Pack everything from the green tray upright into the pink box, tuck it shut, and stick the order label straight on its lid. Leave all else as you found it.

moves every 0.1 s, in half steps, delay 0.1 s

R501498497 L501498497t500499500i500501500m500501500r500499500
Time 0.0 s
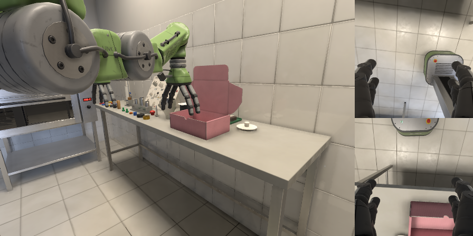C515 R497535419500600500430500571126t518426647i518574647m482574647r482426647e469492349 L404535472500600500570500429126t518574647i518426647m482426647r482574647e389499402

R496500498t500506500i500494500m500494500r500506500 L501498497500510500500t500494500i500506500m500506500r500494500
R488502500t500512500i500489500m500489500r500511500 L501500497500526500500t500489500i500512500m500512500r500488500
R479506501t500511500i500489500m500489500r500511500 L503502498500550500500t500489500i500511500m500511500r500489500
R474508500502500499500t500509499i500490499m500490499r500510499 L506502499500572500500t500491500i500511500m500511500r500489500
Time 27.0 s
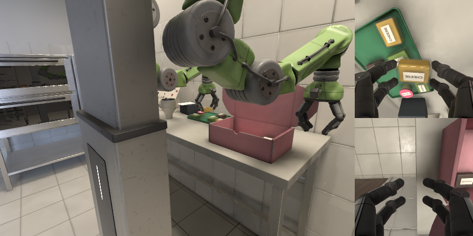C515 R607549388502600502437500577032t518476646i518524646m482524647r482476646e538508355 L535553501504597522401508485057t518537647i518463647m482463647r482537647e477509437

L475482379498552501500
L493482377498554501500e439504447
L512482379498554501500e454500465
L531484382498552501500e472496482
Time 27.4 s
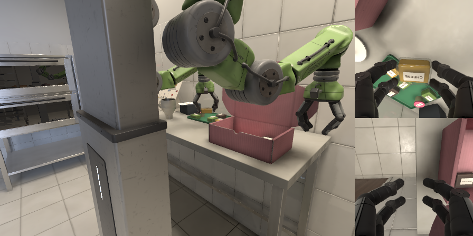C515 R606549387502600502437500577032t518476646i518524646m482524647r482476646e538508355 L534549477512597520403507522057t518537647i518463647m482463647r482537647e464510425

L548486387498552501500e492494497
L562490391498552501500e511496507
L575494399497550500500e533498511
L583496406497544500500e552498511
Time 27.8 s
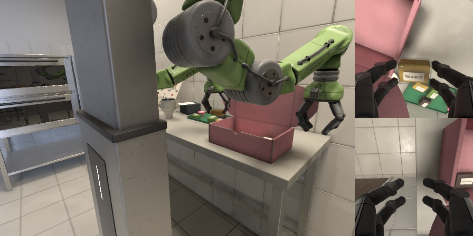C515 R607549388503600502437500577032t518476646i518524646m482524647r482476646e538508355 L546547455517597515416506554057t518537647i518463647m482463647r482537647e465509426

L589502413497540500500e565502508
L594510419497542500500
L583526437499536498500
L563544460499520498500
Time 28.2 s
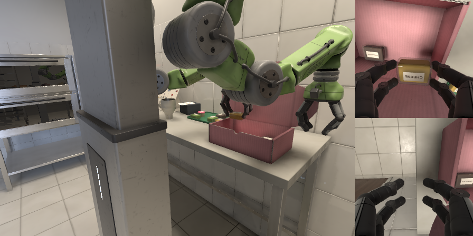C515 R607549388503600502437500577032t518476646i518524646m482524647r482476646e538508355 L564549439519598509434506575057t518537647i518463647m482463647r482537647e478510427

L538560480499508498500
L520568496
L507570502
L501564504
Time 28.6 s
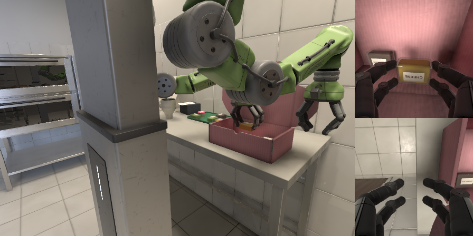C515 R607549388503600503437500577032t518476646i518524646m482524647r482476646e538508355 L570562437520598508437507577057t518537647i518463647m482463647r482537647e482514427

L501552504
L504538505
L504524505
L501510502
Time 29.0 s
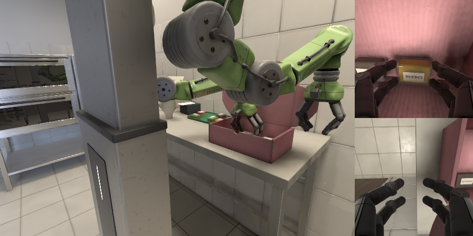C515 R607549388502600503437500577032t518476646i518524646m482524647r482476646e538508355 L571571438520598508437507577057t518537647i518463647m482463647r482537647e482517427

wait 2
Lt500495499i500507499m500507499r500493499
Lt500501500i500501500m500501500r500500501
Li500499500m500499500r500501500
Lt500501500i500498500m500498500r500501500
Lt500502500i500498500m500498500r500502500
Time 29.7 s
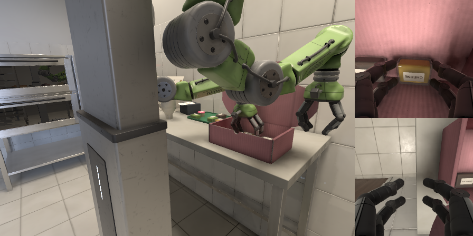C515 R607549388502600503437500577032t518476646i518524646m482524647r482476646e538508355 L571571438520598508437507577060t518538647i518462647m482462647r482538647e482517427

Lt500503500i500497500m500497500r500503500
Lt500507500i500493500m500493500r500507500
hold
hold
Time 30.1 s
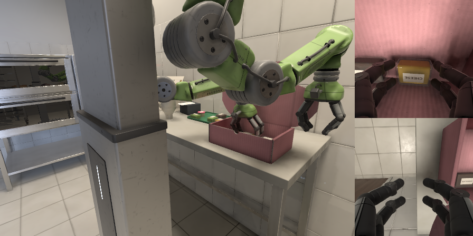C515 R607549388502600503437500577032t518476646i518524646m482524647r482476646e538508355 L571571438520598508437507577070t518544647i518457647m482457647r482543647e482517427

hold
L497486500
L496460498
L492434497
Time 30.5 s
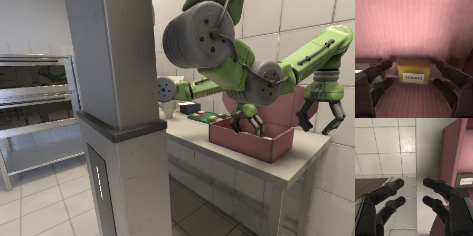C515 R607549388502600503437500577032t518476646i518524646m482524647r482476646e538508355 L571570438520598508437507577075t518546647i518454647m482454647r482545647e482516427

L485412497
L466412513
L446424538498500504500
L427444562497502505500
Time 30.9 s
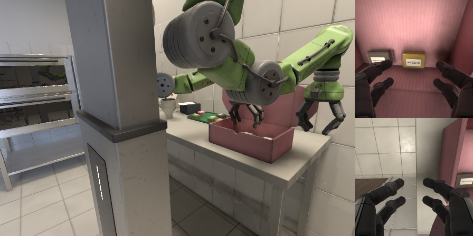C515 R607549387502600503437500577032t518476646i518524646m482524647r482476646e538508355 L566553439521598508437507577075t518546647i518454647m482454647r482545647e478510427

L419464580498502507500
L416482593498502507500
L420494600497502508500
L425502603498502510500
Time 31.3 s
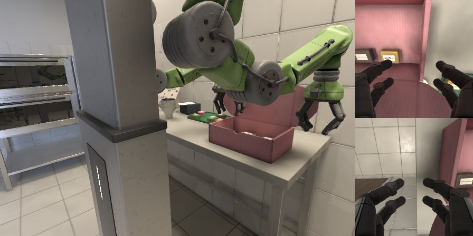C515 R606549388502600503437500577032t518476646i518524646m482524647r482476646e538508355 L550546456517598505438507578075t518546647i518454647m482454647r482545647e470508428

L431510607498502510500
L436514610499504508500
L442518613499504508500
L450520614499502508500
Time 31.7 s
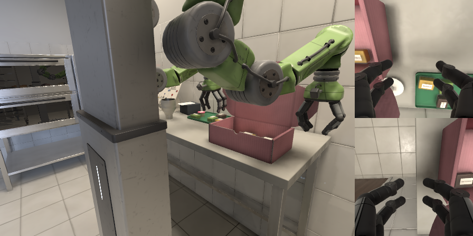C515 R607549388502600503437500577032t518476646i518524646m482524647r482476646e538508355 L537549478511599502440505580075t518546647i518454647m482454647r482545647e472508432

L457520619498502510500
L465520622498504510500
L471520623499504508500
L475520621499502508500
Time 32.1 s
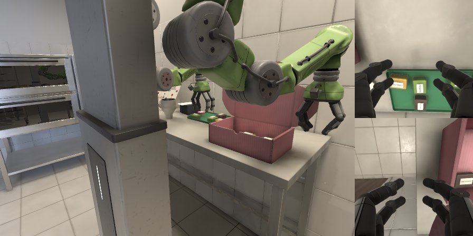C515 R607549388503600503437500577032t518476646i518524646m482524647r482476646e538508355 L529553502505600499441504581075t518546647i518454647m482454647r482545647e480508446

L479522623499502508500
L482522618499504508500
L486524607501504507500
L491526582502502506500
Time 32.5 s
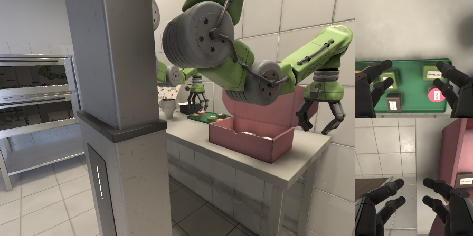C515 R607549388503600503437500577032t518476646i518524646m482524647r482476646e538508355 L525558526499600497443502582075t518546647i518454647m482454647r482545647e487505465

L495528546
L497522518
L497512503
hold
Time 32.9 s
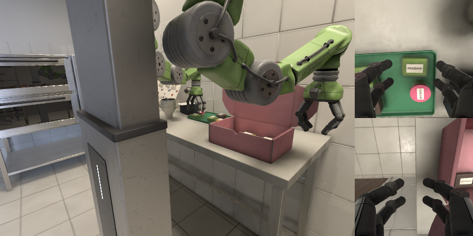C515 R606549388503600502437500577032t518476646i518524646m482524647r482476646e538508354 L524563535497600497443501582075t518546647i518454647m482454647r482545647e488505469

hold
hold
hold
L503514500500498500500t500497500i500503500m500503500r500497500
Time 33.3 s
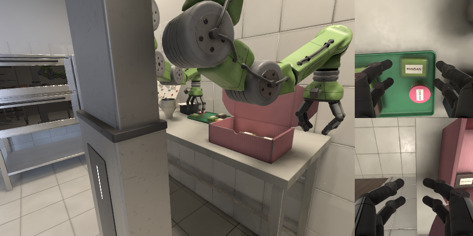C515 R606549388503600502437500577032t518476646i518524646m482524647r482476646e538508355 L524563535497600498443500582075t518546647i518454647m482454647r482545647e488505469

L503530500500496500500t500495500i500505500m500505500r500495500
L500536500t500495500i500505500m500505500
L499528498t500495500i500505500m500505500r500495500
L499518498t500495500i500505500m500505500r500495500
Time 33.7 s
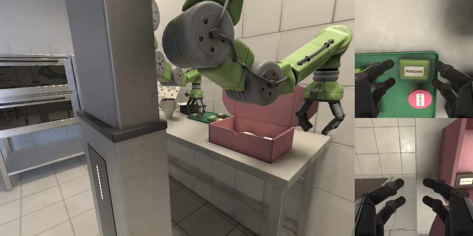C515 R607549388503600502437500577032t518476646i518524646m482524647r482476646e538508355 L524569536497600497442500581066t518541647i518459647m482459647r482541647e488507470

L499508498t500495500i500505500m500505500r500495500
L499502498t500495500i500505500m500505500r500495500
Lt500499500i500502500m500502500r500498500
Lt500496499i500507499m500507499r500493499
